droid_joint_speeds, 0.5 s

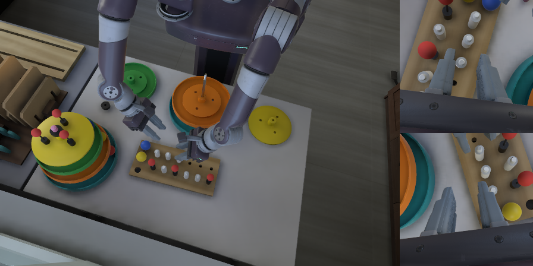R joints 14 31 40 78 53 46 46, 489 -161 120, 12 56 -82, 98 -22 -1, 32. L joints -16 55 16 71 57 39 64, 534 -75 92, 4 -57 -82, -100 -7 1, 32. Torso joints 700. Base. Camera 837 -24 887, -44 0 -90, -16 98 8

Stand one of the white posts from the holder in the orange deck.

[0.00, 0.00, 0.00, 0.00, 0.00, 0.00, 0.00, 0.66, 0.00, 0.07, 0.00, -0.07, 0.00, 0.00, 0.00, 0.66, 0.000, 0.000, 0.000, 0.000]
